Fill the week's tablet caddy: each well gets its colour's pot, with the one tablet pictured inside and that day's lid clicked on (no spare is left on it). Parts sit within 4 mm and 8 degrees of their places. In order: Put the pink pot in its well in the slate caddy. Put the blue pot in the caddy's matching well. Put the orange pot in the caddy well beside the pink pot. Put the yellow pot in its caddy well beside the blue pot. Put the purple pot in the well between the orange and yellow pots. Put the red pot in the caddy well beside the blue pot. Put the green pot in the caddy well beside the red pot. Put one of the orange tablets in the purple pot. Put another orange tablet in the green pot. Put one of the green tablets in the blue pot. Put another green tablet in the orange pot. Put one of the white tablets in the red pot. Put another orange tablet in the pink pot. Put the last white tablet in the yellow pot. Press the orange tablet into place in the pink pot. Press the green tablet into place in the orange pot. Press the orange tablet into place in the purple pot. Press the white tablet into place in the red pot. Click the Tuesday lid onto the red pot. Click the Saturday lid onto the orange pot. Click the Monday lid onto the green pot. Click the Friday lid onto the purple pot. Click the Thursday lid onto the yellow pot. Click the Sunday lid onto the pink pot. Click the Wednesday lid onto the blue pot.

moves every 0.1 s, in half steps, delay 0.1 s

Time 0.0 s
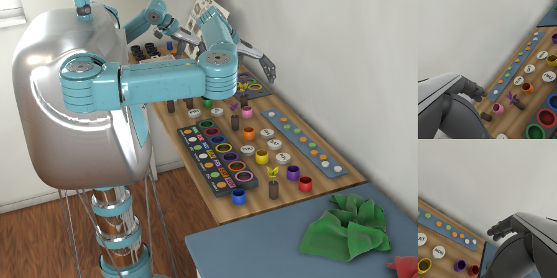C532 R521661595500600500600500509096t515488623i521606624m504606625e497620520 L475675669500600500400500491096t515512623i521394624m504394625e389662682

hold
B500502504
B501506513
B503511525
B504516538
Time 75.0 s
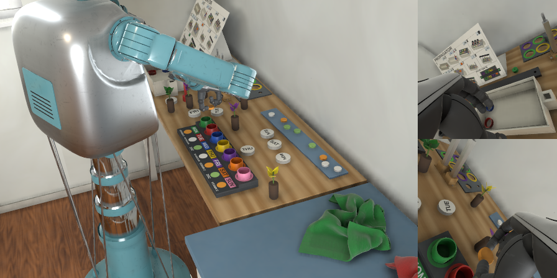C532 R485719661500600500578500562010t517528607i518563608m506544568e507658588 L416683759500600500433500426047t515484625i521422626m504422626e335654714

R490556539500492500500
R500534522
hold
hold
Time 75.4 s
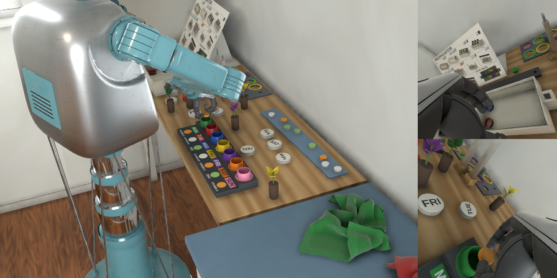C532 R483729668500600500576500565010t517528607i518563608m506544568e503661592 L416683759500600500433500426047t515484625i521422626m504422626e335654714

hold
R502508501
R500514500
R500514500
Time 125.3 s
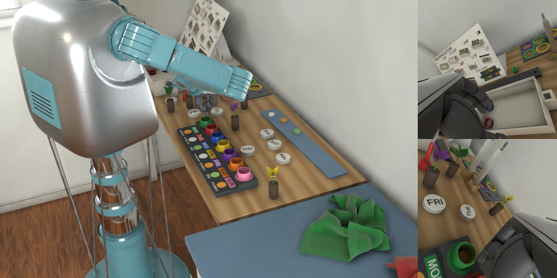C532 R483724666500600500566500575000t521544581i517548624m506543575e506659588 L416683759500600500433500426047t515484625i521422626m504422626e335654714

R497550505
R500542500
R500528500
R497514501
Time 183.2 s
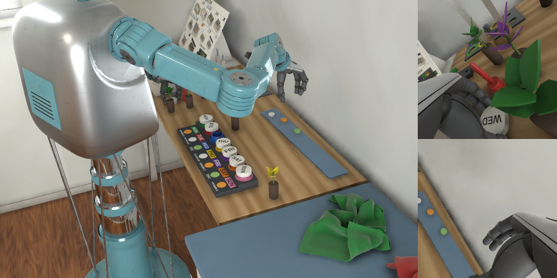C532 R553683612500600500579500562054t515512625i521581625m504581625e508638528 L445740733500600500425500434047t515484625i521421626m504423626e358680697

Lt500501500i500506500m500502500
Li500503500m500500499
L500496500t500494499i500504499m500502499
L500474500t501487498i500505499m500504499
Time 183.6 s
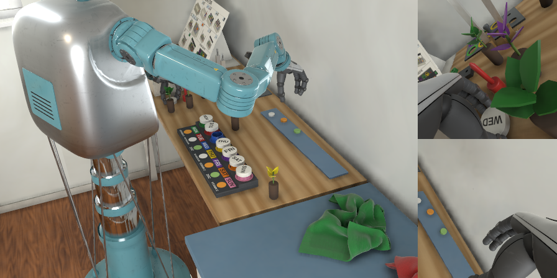C532 R553683612500600500579500562054t515512625i521581625m504581625e508638528 L445739733500600500425500434046t515485625i521425626m504424625e358679697

L500446500t501484497i500508498m500505499
L502420501e489478524
L500404500i499509498m500506499
L500398500
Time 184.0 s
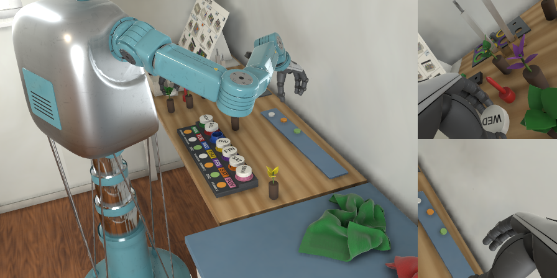C532 R553683612500600500579500562054t515512625i521581625m504581625e508637528 L445724733500600500425500434043t515483624i521425625m504425625e355676701

L501402498
L507422486500504500500
L517448468500506500500
L531466441500510500500
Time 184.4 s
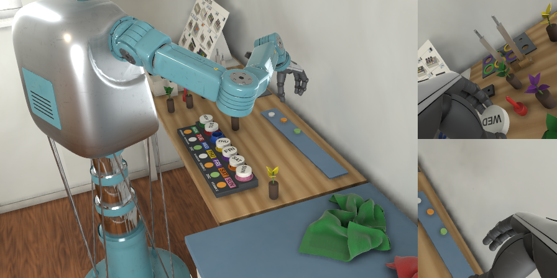C532 R553683612500600500579500562054t515512625i521581625m504581625e508637528 L447707730500600500423500436043t515483624i521425625m503425625e357673705

L542476417500512500500
L547484406499514502500
L548488405499514502500
L548494405500514500500
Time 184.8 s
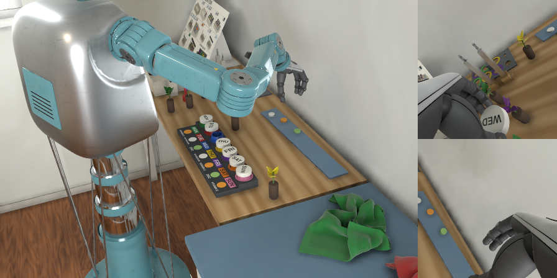C532 R553683612500600500579500562054t515512625i521581625m504581625e508637528 L456703711499600500417499444043t515483624i521425625m503425625e366677701

L548498405500514500500
L548500405500514500500
L548502405500514500500e553510468
L547506406498514499500e551508467
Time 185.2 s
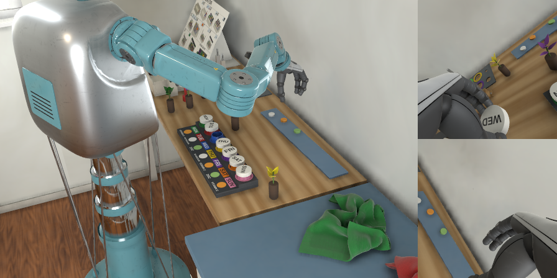C532 R553683612500600500579500562054t515512625i521581625m504581625e508637528 L466703690499600500412499453043t515483624i521425625m503425625e378680694

L549508407498514499500
R500500500 L548514405500514500500
L548516405500514500500
L547518406498514499500
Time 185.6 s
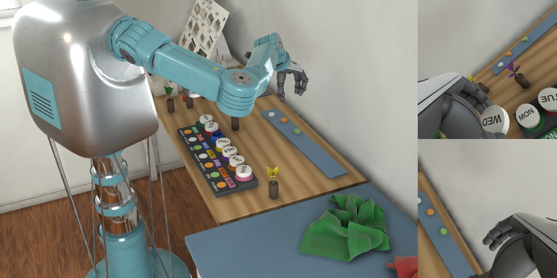C532 R553683612500600500579500562054t515512625i521581625m504581625e508637528 L477706670499600500408499462043t515483624i521425625m503425625e389681684

L546522408498514499500
L545530409500514500500e543496459
L544536411501514498500t499486498e548484479
L542546417501514498500e551474496
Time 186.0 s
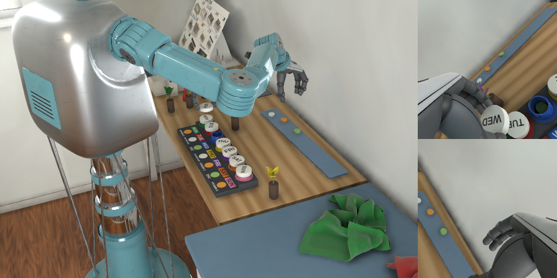C532 R553683612500600500579500562054t515512625i521581625m504581625e508637528 L486712650499600500404500472043t515483624i521425625m503425625e400680676

L535556427498514499500e548470501
L524560451497512501500e536472508
L512554475498508499500e524478511
L504534491498504499500e510490510
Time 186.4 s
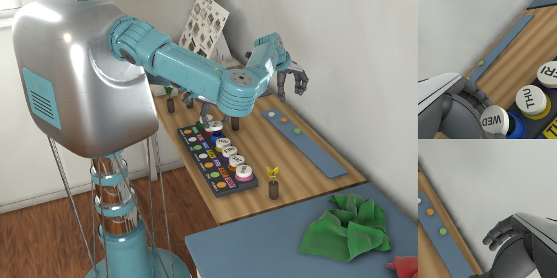C532 R553683612500600500579500562054t515512625i521581625m504581625e508637528 L492724639500600501402500480043t514483624i521425625m503425625e408674676

L501512498
hold
hold
hold
L498504499t502486498i500508499m501506498
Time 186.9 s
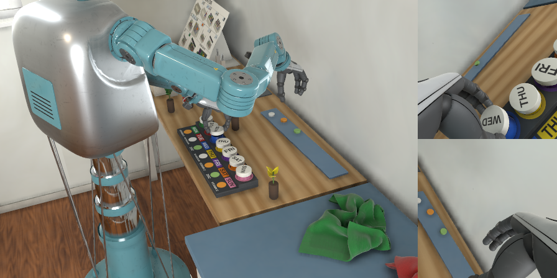C532 R553683612500600500579500562054t515512625i521581625m504581625e508637528 L492725638500600500402500481043t514483624i521425625m503425625e408674677

L497508501e504494508
L499510502e506492509
L502510501e504494505
L498512499e502498501
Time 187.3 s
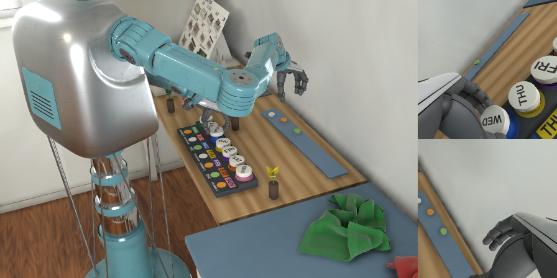C532 R553683612500600500579500562054t515512625i521581625m504581625e508637528 L492727639500600500402500481043t515484624i521425625m504425625e409673678

L498510499
L500508500
hold
L500502500
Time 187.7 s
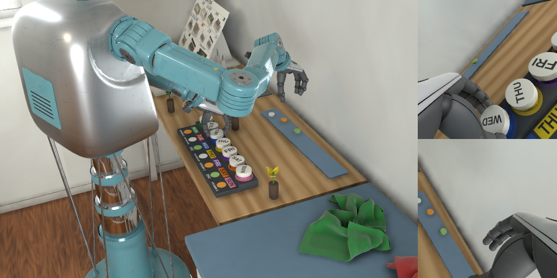C532 R553683612500600500579500562054t515512625i521581625m504581625e508637528 L492729638500600500402500480043t515484624i521425625m504425625e409673678

hold
hold
Lt500492499i500504499m500503499
L500498500t500499500i500501500m500501500
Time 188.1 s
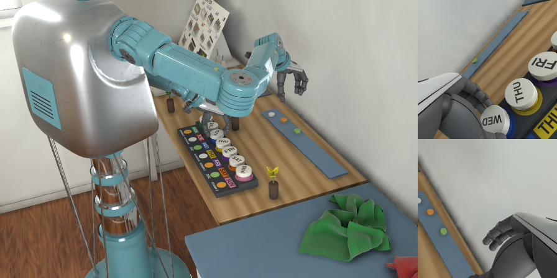C532 R553683612500600500579500562054t515512625i521581625m504581625e508637528 L492729638500600500402500481043t515484624i521425625m504425625e409673678

Lt500501500i500499500m500499500
Lt500502500i500498500m500498500
Lt500502500i500498500m500498500
L500498500t500502500i500497500m500497500
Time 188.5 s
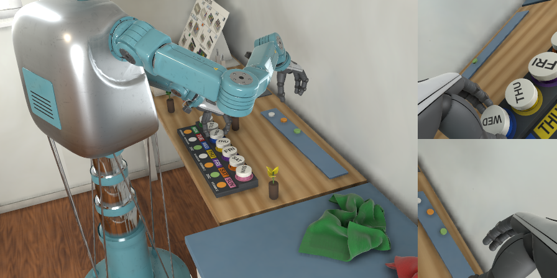C532 R553683612500600500579500562054t515512625i521581625m504581625e508637528 L492729638500600500402500481048t515486624i521423625m504423625e409673678

L500488500t500503500i500497500m500497500e508492510
L500478500t500502500i500497500m500496500e510486517
L493478500t500501500
L481484496
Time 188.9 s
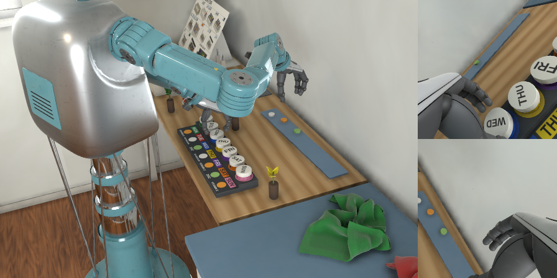C532 R553683612500600500579500562054t515512625i521581625m504581625e508637528 L491725638500600500402500481054t515488624i522420625m504419625e410671680

L464496492
L454508490
L467518492
L488524497
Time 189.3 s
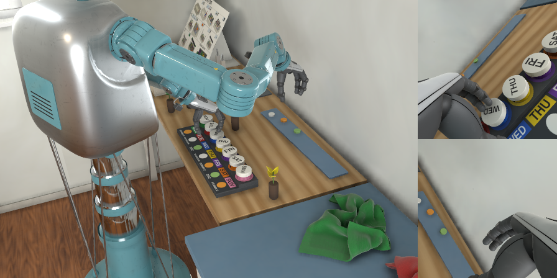C532 R553683612500600500579500562054t515512625i521581625m504581625e508637528 L484726637500600500402500481054t515488624i522419625m504419625e405674682

L500526500
L499528502i500499500
L496528502i500497501
Lm501497502
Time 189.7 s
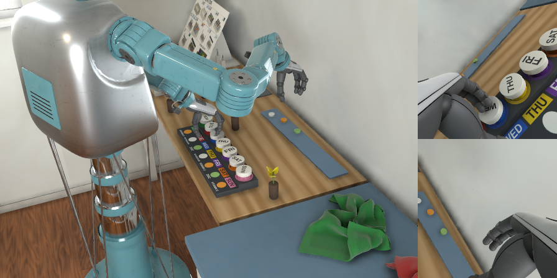C532 R553683612500600500579500562054t515512625i521581625m504581625e508637528 L484727637503600500402503481052t515488624i521422625m504421624e405675682

Li500496501
Li500495501m501496502
Li500494501
L494512501
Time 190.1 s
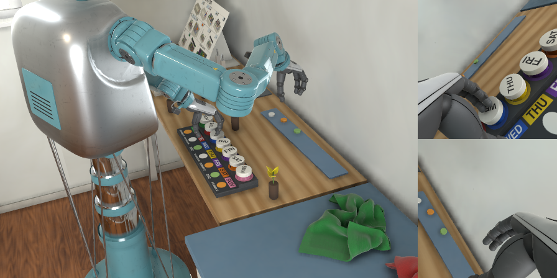C532 R553683612500600500579500562054t515512625i521581625m504581625e508637528 L484727636504600500402504481053t515488624i521421625m504420624e404675682

Rt501499500i500501500m500502500 L495492504i500493501m500497502
Rt501493500i500507500m500507500 L498468503m500498502e514484512
Rt500488500i500512500m500513500 L502444501t500501500m500498501
Rt500483500i500517500m500516500 L500422500t500507500i500495499m500494499
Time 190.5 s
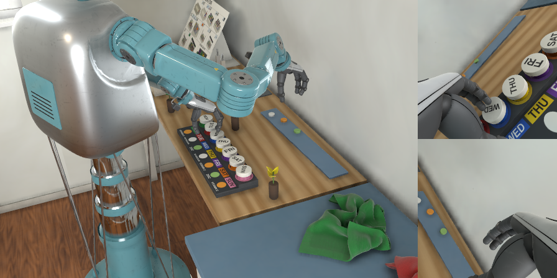C532 R553683612500600500579500562066t515507625i521587626m504587625e508637528 L484721637501600500402500480058t515488624i521415626m504416627e406673684

Rt500482499i500517499m500518500 L500404500t500513500i500490499m500490498
Rt500486498i500512498m500513500 L502392501t500517500i500486500m500485499e534460518
Ri500506499m500508500 L501392498t500518499i500487500m500483500e549436531
L501404498i500492500m500487500e551424535
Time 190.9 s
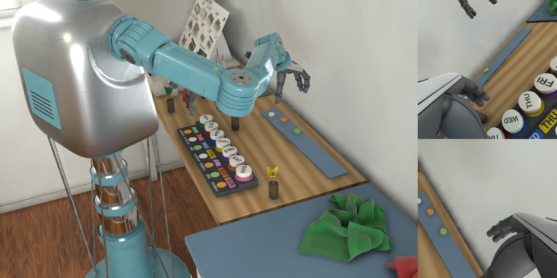C532 R553683612500600500579500562096t515489623i521604624m504605625e508637528 L484699637500600500402500480091t515506624i521400626m504401626e413664688

L500424500i500494499e544426532
L500452500e527448521
L500480500
hold
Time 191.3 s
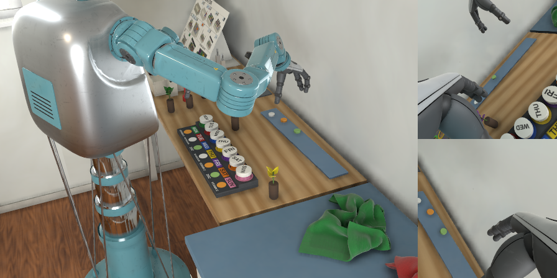C532 R553683612500600500579500562096t515487623i521605624m504606625e508637528 L484688637500600500402500481096t515512623i521395624m504394625e419653693

hold
hold
hold
hold
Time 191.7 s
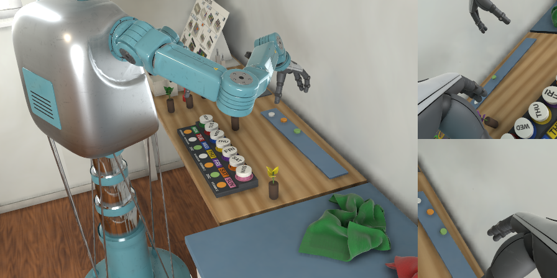C532 R553683612500600500579500562096t515487623i521605624m504606625e508637528 L484688637500600500402500481096t515512623i521394624m504394625e419653693

hold
hold
hold
hold
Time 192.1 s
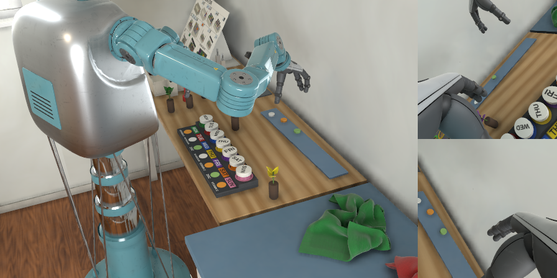C532 R553683612500600500579500562096t515487623i521605624m504606625e508637528 L484688637500600500402500481096t515512623i521394624m504394625e419653693

hold
hold
hold
hold
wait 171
done
